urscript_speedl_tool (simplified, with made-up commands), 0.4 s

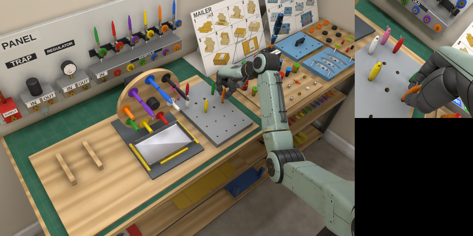R 212 840 897, -5 100 2, -62 -5 78, 0, tips 19 41 149, 22 68 150, 8 53 85, -14 49 76. Base. Camera 1732, 2 74 67, 100 -3 0

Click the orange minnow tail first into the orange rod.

speedl(in_tool([0.104, -0.056, -0.083, -0.69, -0.30, -0.31]), a=5)
rq_move(255)
set_thumb([0.000, 0.000, 0.000])
set_index([0.000, 0.000, 0.000])
set_middle([0.000, 0.000, -0.013])
set_ring([0.000, 0.003, -0.010])
set_base([0.000, 0.000, 0.000])
